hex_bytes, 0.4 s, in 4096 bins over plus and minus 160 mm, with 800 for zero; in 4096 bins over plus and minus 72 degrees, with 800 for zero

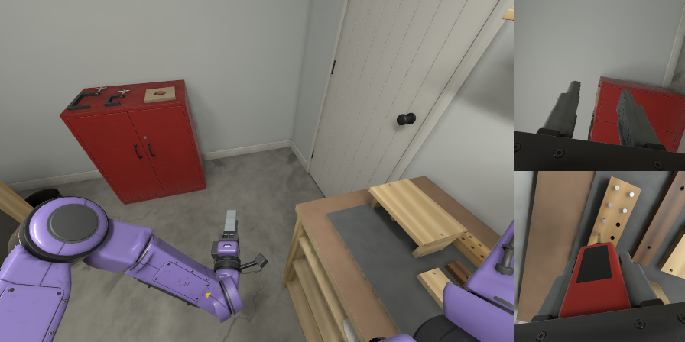R 726 460 256, 1 100 0, -70 1 -72, 46. L -74 528 353, 0 -2 100, 0 100 2, 44. Base. Head -15 43. Camera 656, 0 68 73, 100 0 0

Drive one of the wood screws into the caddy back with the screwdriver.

8008008008008008009CD800800800800800800876800800800800800
